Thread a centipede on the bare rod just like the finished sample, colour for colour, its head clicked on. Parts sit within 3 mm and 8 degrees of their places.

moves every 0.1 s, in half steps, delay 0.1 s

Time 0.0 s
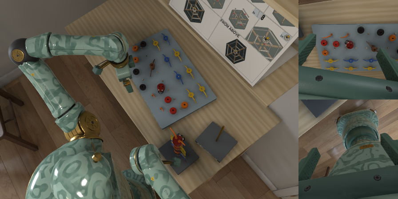C567 R476745278500600500526500403110e514689217 L452730365500600501473499596110e379672361

hold
R502500490
R506500476
R513498451 L499498499
R521498425
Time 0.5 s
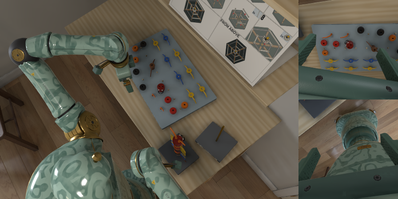C567 R477745275500600500526500403110e515689215 L452730365500600500473500596110e379672361

R525498405
R527500395
R527500392
R529498391
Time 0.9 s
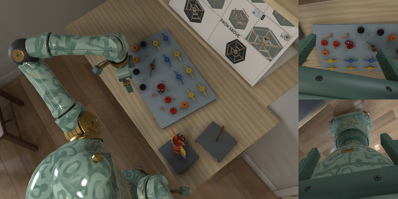C567 R482745254500600501526501403110e518690195 L452730365500600500473500596110e379672361

R528498394
R528498400
R521500419
R513500445
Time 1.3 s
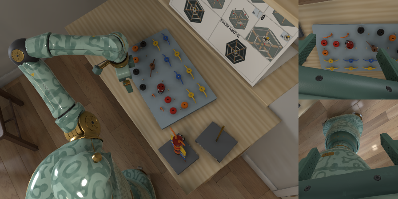C567 R488745233500600501526501403110e515693168 L451730365500600500473500596110e379672361

R506500471
R502498487
L500500500
hold
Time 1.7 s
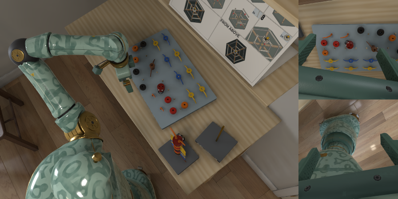C567 R489745227500600501526501403110e511695158 L451730365500600501473499596110e379672361

hold
R500494500 L499494499e499484490
R497478500e501494501 L497478500e499454474
R496462498e499484501 L496460498e500432467
R499452499501500499500e494472500 L497450497e500436479
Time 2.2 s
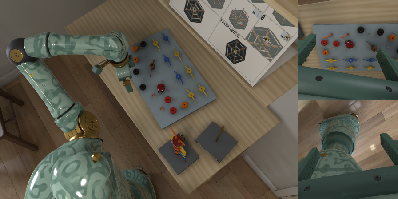C567 R489743227500600500526500403110e511694159 L451728365500600501473499596110e379668358

R500448500e492464500 L499448499e497456505
R501452501e492462500 L501452501e498454504
R501462501e492464500 L503464503e508428476
R501478499499500501500e494476500 L503478500e511434477
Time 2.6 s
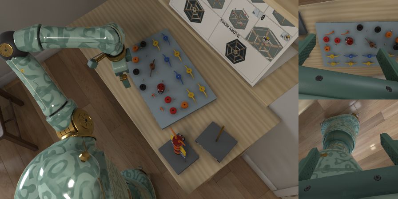C567 R489732227501600501526501403110e509687158 L451717365500600501474499596110e379655356

R501494499 Le505470490
hold
hold
L500498500
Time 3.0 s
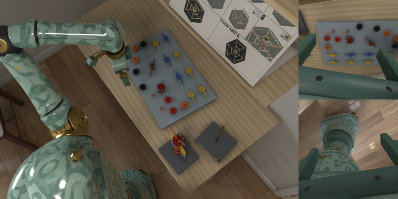C567 R490730227500600500526500403110e509684159 L451715365500600501474499596110e381647353

hold
hold
L503500503500500497500
L507502505502498496500
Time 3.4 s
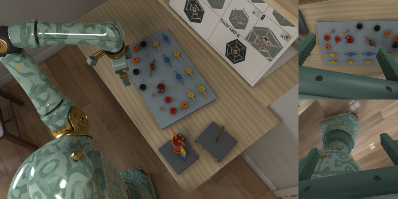C567 R490729227500600500526500403110e509684159 L452715365500600501473499596110e381647353

L511502506502496493500e500500497
L515502508503496489500e499498496
L522504513505496485500e495500497
R499500499 L527504516505496482500e494502500
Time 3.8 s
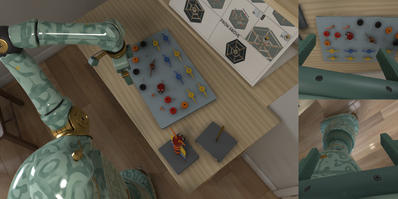C567 R490729227500600500526500403110e509684159 L454715366505600502471499596110e380647353

L532502517507496478500e494504500
L537500520509496474500e492502500
L541498522510496472500e493502498
L545496524512498468500e493504498
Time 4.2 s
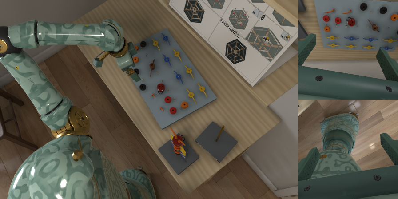C567 R490729227500600500526500403110e509684158 L461716370520598508468499595110e379648353

L549490528512498465500e490504498
L552484528513500461500e490504498
L554478527514504458500e487506498
L555468523515508454500e487506498
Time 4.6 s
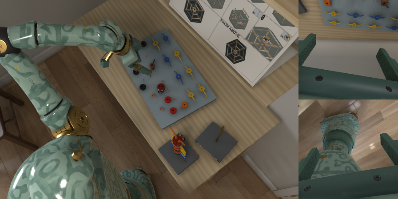C567 R490730227500600500526500403110e509684158 L471714376543589516467499594110e378648353

L556458520518510451500e485506498
L553444517525516450500e482508498
L547424517537528448500e476514497
L539404513554538449500e469522498
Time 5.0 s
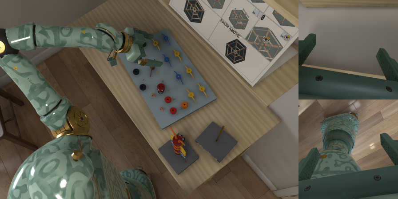C567 R490730227500600500526500403110e509684158 L483706380571567522474496597110e376650353

L527390506569542451500e463528501
L512388492579544456500e460530501
L498390480584544459500e460532501
L486398467590542462500e462536502
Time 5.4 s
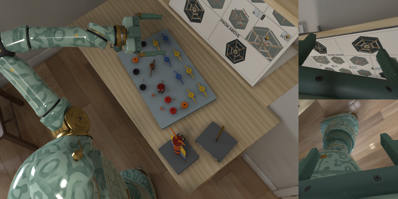C567 R490729227500600500526500403110e509684158 L490685381594528518496456590110e369655354

L477414453593542463500e463544506
L468430443591542464500e467548511
L461448436591540467500e470548511
L456468430591538469500
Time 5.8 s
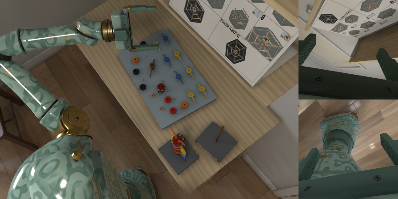C567 R490730227500600500526500403110e509684158 L486667372600497494500410543110e361663354

L451488428589538471500
L449508431586538474500
L445526439585538478500
L445542447582536480500e485542511
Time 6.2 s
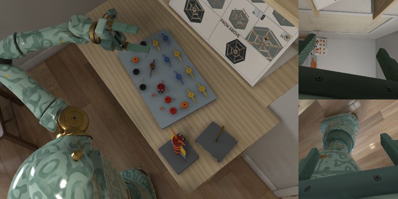C567 R490730227500600500526500403110e509684158 L476664357592491463483403481110e356672356

L447554456577534484500e489544512
L449564468574534487500e492540512
L452570479570532491500e495536512
L454572490567530494500e497534511
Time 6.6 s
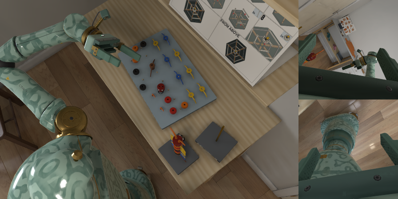C567 R490730227500600500526500403110e509684158 L464675348580509441462430439110e353681357

L455572500561528496500e498532510
L459570508557526500500e499532511
L464566514552524501500e502526511
L466562519548520503500e501528510
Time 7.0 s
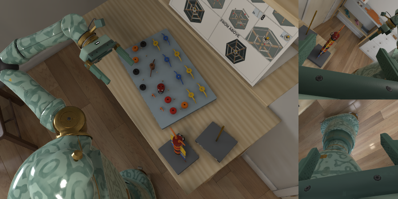C567 R490729227500600500526500403110e509684158 L455690347568535435446464424110e351689359

L469556522541518504500e502524509
L473548524537516505500e502520509
L476542524534514505500e504518507
L478536523529512506500e504516507
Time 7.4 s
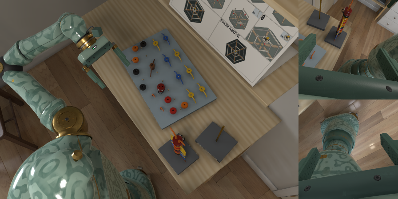C567 R490729227500600500526500403110e509684158 L448702352558555440436486425110e351694361

L482530522524510506500e504514507
L485524519518508505500e503510506
L488520514514506504500e503508503
L492512510511504503500e499506501
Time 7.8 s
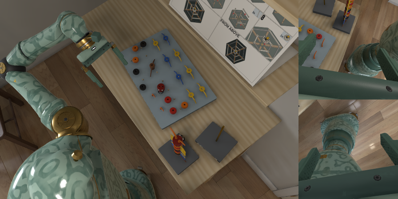C567 R490729227500600500526500403110e509684158 L444709356552567447431497428110e352698362

L495508507507502502500e503504503
hold
L497500500501500501500
hold
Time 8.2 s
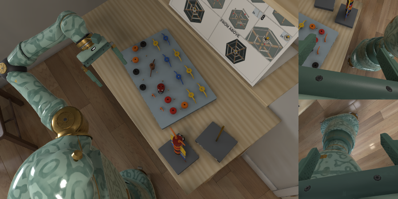C567 R490729227500600500526500403110e509684158 L443711358550570449429500429110e352699362

L500500500
hold
B500502499
B499509495
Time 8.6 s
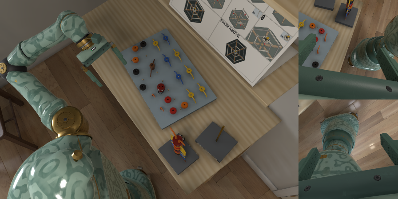C567 R490730227500600500526500403110e509684158 L443711358550571450429500429110e352698362

B498518489
B497527484
B497534480
B496539477
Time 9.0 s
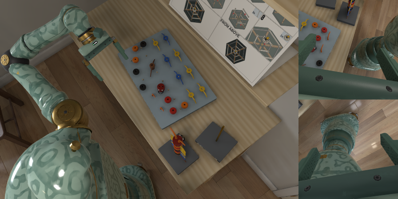C567 R486730233500600500522500403110e503684162 L444711365548571448427500432110e353698370

B496542475
B496543475
B496541476
B497536478
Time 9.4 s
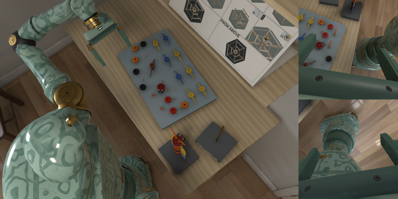C567 R478729244500600500515500401110e491684172 L446711379544571445422500437110e356698391

B497530482
B498522488
B499512493
hold
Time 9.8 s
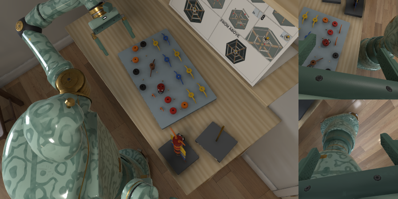C567 R474729252500600500511500401110e483684180 L448711389541571443419500441110e359698406

hold
hold
hold
L499500502
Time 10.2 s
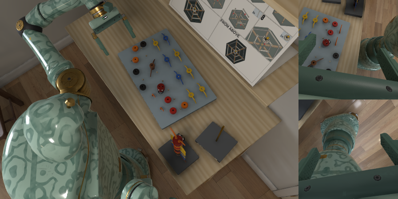C567 R474730252500600500510500401110e482684181 L449711388541571443419500441110e360698407

hold
hold
L502512501500502500460
L505528507500504500460
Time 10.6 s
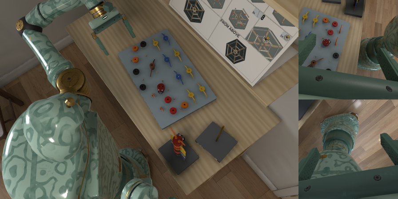C567 R474730252500600500510500401110e482684181 L449711388541571443419500441110e360698407

L513552513500510500460
L519574518498516499467
L522594523498522499500
L524604525498526499500
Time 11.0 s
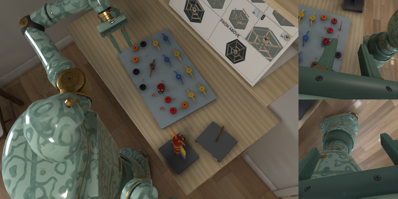C567 R474729252500600500510500401110e482684181 L452724391536570438414500449038e362699408

L525610526500530497500
L527610527501532498500
L532608531501534498500e588516543
L538604536503536500500e598520541
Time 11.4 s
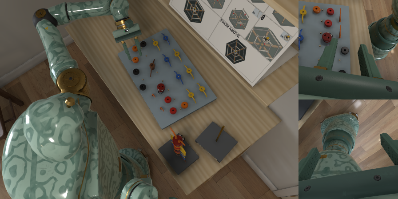C567 R474729252500600500510500401110e482684181 L457748397521569431404500471038e373700416

L541602541503538500500e616524538
L543598545504538501500
L543586542506532499500
L537574537506524499500
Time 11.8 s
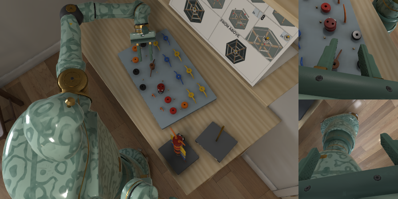C567 R474729252500600500510500401110e482684181 L466769406501570428400500499038e397705423

L522556523
L510536510
L503516503501500498500
L502504501
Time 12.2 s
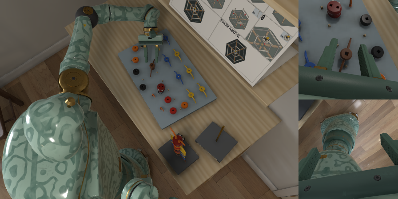C567 R474729252500600500510500401110e482684181 L469780410495570429400500507038e411710424

hold
hold
hold
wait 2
L500496500
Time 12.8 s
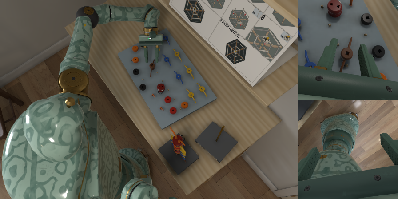C567 R474730252500600500510500401110e482684181 L470780410495571429400500507038e412710424

hold
hold
hold
L496510499
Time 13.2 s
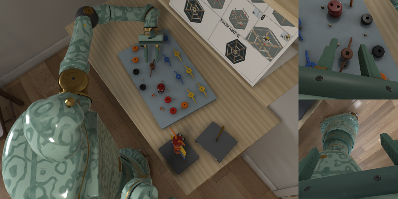C567 R474730252500600500510500401110e482684181 L470780410495571429400500507038e411710424

L494524498
L494538498
L496546499
L497540500
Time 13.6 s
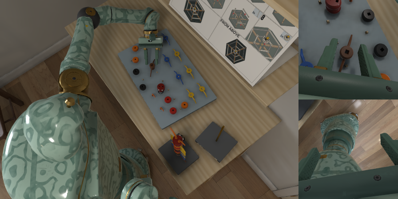C567 R474729252500600500510500401110e482684181 L469786410495571429400500507038e413711424

L498526499
L500512500
hold
hold
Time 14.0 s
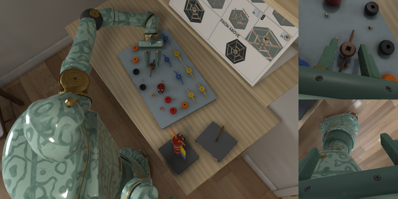C567 R474729252500600500510500401110e482684181 L469791410495571429400500507038e415713424

L498498499500500500482
hold
L500500500
hold
L500500500500500500492
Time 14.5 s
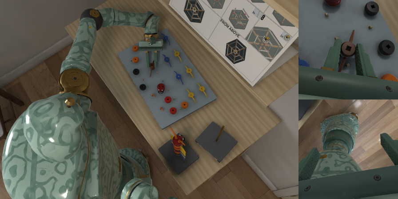C567 R474729252500600500510500401110e482684181 L469791410495570429400500507025e415713424

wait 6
L500486500
L500470497
L502446478
L507430457500498500500
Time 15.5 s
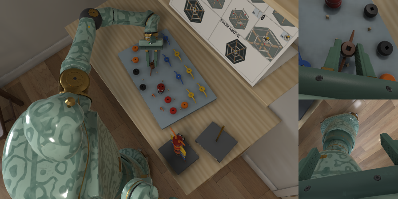C567 R474730252500600500510500401110e482684181 L469788410495571429400500507025e414712424

L521430427502486501500
L534442404502474501500
L544446394500470500500
L552444395500472500500
